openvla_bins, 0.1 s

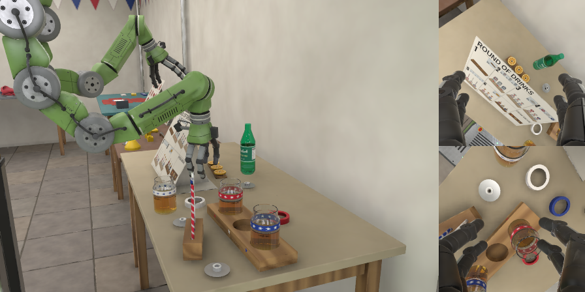R -48 64 1173, 5 92 40, 39 -39 83, 77, tips 19 -47 146, 18 46 147, -18 46 146, -18 -46 147. L -206 -283 1603, 45 74 50, 83 -14 -54, 126, tips 18 74 147, 18 -74 147, -18 -74 147, -18 74 147. Base. Camera 543, -1 -97 -25

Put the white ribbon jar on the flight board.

112 130 138 122 122 127 157 128 128 128 128 128 128 128 128 128 128 128 128 128 128 128 128 128 128 255 128 128 128 128 128 128 128 128 128 128 128 128 128 128 128
